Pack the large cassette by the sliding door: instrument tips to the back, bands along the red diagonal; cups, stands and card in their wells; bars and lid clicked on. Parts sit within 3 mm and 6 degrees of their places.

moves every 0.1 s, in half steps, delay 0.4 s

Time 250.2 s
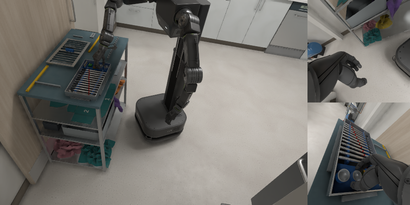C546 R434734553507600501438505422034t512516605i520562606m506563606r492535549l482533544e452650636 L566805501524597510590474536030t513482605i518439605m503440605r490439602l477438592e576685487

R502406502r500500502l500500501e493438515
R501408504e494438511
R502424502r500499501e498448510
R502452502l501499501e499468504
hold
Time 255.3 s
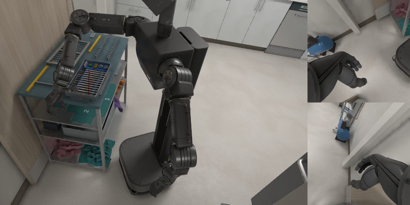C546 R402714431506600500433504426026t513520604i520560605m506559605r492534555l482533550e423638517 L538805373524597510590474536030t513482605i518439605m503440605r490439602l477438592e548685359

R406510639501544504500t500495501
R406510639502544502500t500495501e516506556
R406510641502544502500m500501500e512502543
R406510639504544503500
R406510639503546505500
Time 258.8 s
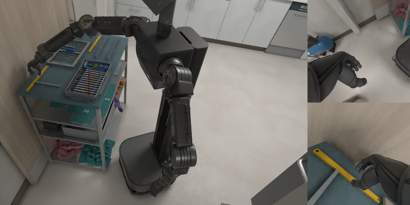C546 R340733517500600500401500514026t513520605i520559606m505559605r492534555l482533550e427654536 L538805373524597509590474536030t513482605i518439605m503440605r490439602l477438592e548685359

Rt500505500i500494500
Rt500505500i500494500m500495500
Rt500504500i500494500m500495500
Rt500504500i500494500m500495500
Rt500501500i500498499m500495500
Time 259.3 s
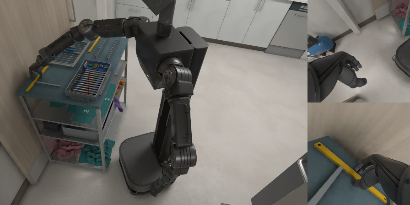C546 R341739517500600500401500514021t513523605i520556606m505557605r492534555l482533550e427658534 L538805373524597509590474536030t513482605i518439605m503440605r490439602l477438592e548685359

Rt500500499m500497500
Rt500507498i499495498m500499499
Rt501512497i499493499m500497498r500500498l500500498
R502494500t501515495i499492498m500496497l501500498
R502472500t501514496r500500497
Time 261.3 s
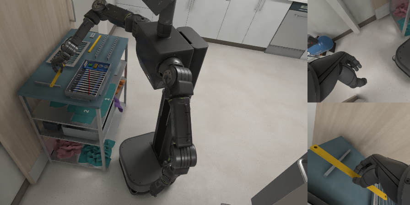C546 R380722516499600500401499514009t512527604i521549606m505550605r492534549l482534544e442642568 L538805373524597509590474536030t513482605i518439605m503440605r490439602l477438592e548685359

R549534497
R525530499
R510518500
R506508501
hold
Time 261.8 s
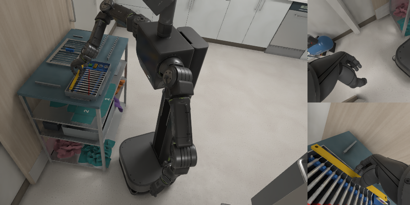C546 R407724515499600500401499514009t513527605i520549606m505550605r491535547l482535543e450644576 L538805373524597509590474536030t513482605i518439605m503440605r490439602l477438592e548685359

hold
hold
hold
hold
hold
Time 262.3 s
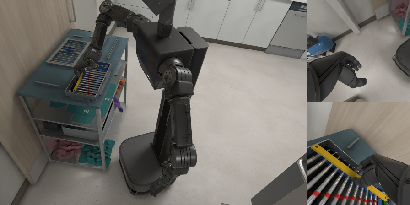C546 R410728515500600500401500514009t513527605i520549606m505550605r491536547l482535543e449646575 L538805373524597509590474536030t513482605i518439605m503440605r490439602l477438592e548685359

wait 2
R500502500498504500500
R498506502496508499500
R498512502496508499500
R500514502
R502514500
R502512500500502502500e491502492
Re491498492
hold
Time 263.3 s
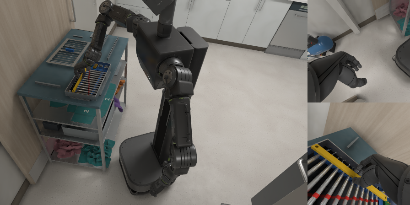C546 R409729515500600499401501517009t513527605i520549606m505550605r491536547l482535543e449646575 L538805373524597509590474536030t513482605i518439605m503440605r490439602l477438592e548685359

R502500500500500500500
hold
hold
hold
hold
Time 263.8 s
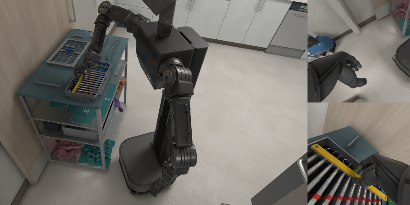C546 R409732515500600498402500519009t513527605i520549606m505550605r491536547l482535543e448646573 L538805373524597509590474536030t513482605i518439605m503440605r490439602l477438592e548685359

hold
Rt501507498i499496499m500498499
Rt500501500i500499500m500499500
Rt500499500i500501500m500501500
Rt500498500i500502500m500502500
Rt500498500i500502500m500503500
Rt500497500i500503500m500503500
Rt500498500i500503500r500500501l500500501
Rt500499500i500504500l500498502
Ri500502499r500499505l500499502
Rt500501500r500500504l501498504
R502492500r500499503
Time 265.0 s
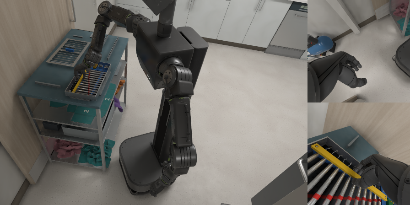C546 R409732515500600498402500518017t512524605i520552606m505554605r491536547l482535543e447646573 L538805373524597509590474536030t513482605i518439605m503440605r490439602l477438592e548685359

R502482500r500500502l500500503
R502478500500498500500t500503499i499498500m500499500r500499504l500500503
R504482501502492500500t500506499m500498500r500499503l500500502
R504488499504490501500t500503500i500499500
Rt500501500m500499500
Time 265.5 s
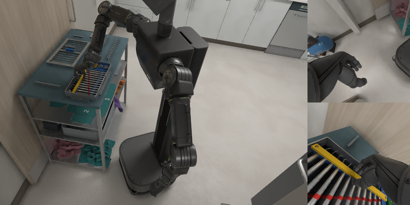C546 R409731515500600498402500518018t513524605i520555605m505554605r491535552l482533547e448646573 L538805373524597509590474536030t513482605i518439605m503440605r490439602l477438592e548685359

Rt501506498i500497499m500497499r500500499l501500499
Rt501500500i500501500m501500500r501500500l501500500
Rt500504499i499499500m500498499
Rt499498501i500500501m500499501r500500501l500500501
Rt499502501i500497501m500496501
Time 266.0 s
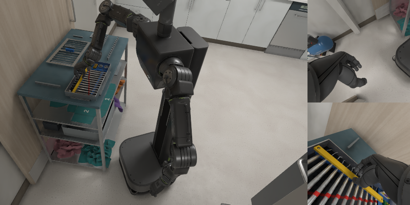C546 R410729515500600500401500514012t513528604i520553605m505552605r491534555l482533550e449645575 L538805373524597509590474536030t513482605i518439605m503440605r490439602l477438592e548685359

Ri500496500
Rt500503501i500494500m500495500
Rt500505500i500494500m500494500
Rt500505500i500495500m500494500
Rt500503499m500499499
R502504502t501508498i499496499m499496498r500500499l500500499
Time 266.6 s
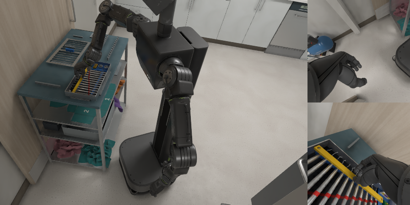C546 R410729515500600500401500514006t512531604i520550606m506548606r492534556l482533550e449645575 L538805373524597509590474536030t513482605i518439605m503440605r490439602l477438592e548685359

R502514502t501514495i499493497m499493496r500500497l500500498
R502522500t502516494i498492497m499491496l501500498
R502526500t501506498i499497499m500496499l501501498
R502528500m500497499r500500498l501500498
R502528502t502511496i499495498m500495497r500500498l500500498
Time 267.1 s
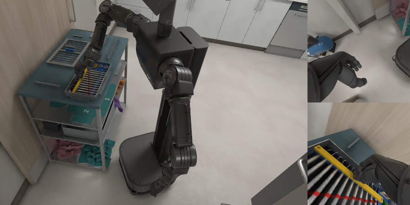C546 R410729515500600500401500514000t513535604i520544606m505544605r492534556l482533550e449645575 L538805373524597509590474536030t513482605i518439605m503440605r490439602l477438592e548685359

R502528502t502514494i499493497m499493496r500500498l500500498
Rr500500498l500500498
Rr500500498
Rr500500498l500501498
R500526502501500496500
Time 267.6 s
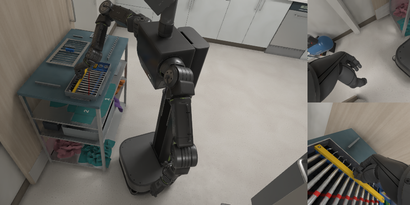C546 R410730515498600500401498514000t512538604i519543605m505542605r492534552l483533547e448646574 L539805373523597510590475536030t513482605i518439605m503440605r490439602l477438592e548685359

hold
Rr500501499l500501499
R500522502
R500506502
R500484502
R500452500r500501499
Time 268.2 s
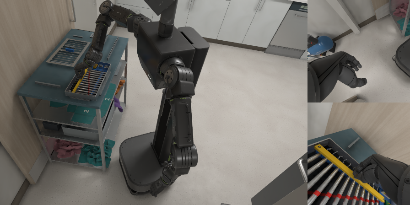C546 R410730515499600500401499514000t512539604i520542605m504541604r492533549l482534544e448646574 L539805373523597510590475536030t513482605i518439605m503440605r490439602l477438592e548685359

R502418500
R504408501t502512495
R506418501r499501499
R504446501
hold
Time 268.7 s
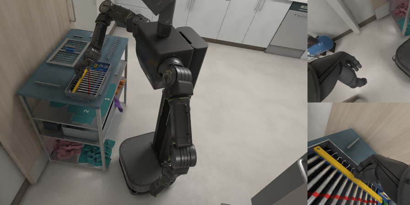C546 R409726515500600500401500514000t513539604i521542605m504541604r492535548l482535543e449645575 L538805373524597509590474536030t513482605i518439605m503440605r490439602l477438592e548685359

hold
Rt501509496i498496498m501496498r500501499l500501499
Rt500501500i499499500m501499500l500500499
Rr500500501l501499501
Rt500502499i499499500r500499503l501499502 B499499501
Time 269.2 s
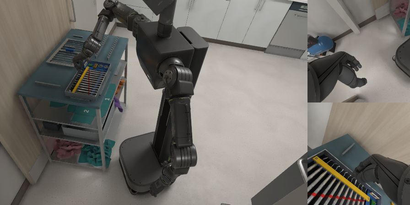C546 R410714515500600500401500514000t513539603i521542605m504541604r491536547l482535543e455642579 L538805373524597509590474536030t513482605i518439605m503440605r490439602l477438592e548685359

Rr500499504l501499503 B494494502
Rt500502498i499498499r500499504l500499503 B488488504
Rt500503498 B482482506
Rt500504499 B476476508
Rt500504499 B470470510
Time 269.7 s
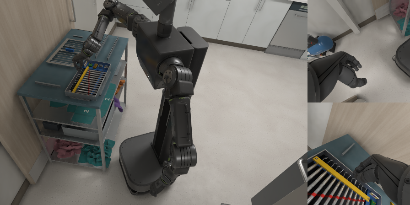C546 R410713515500600500401500514000t513537604i520543606m505542605r491536548l482534544e455642580 L539805374524597510590474536030t513482605i518439605m503440605r490439602l477438592e548685359

B466466512
Rr500500499 B462462514
B458457515
B455454516
B453452517
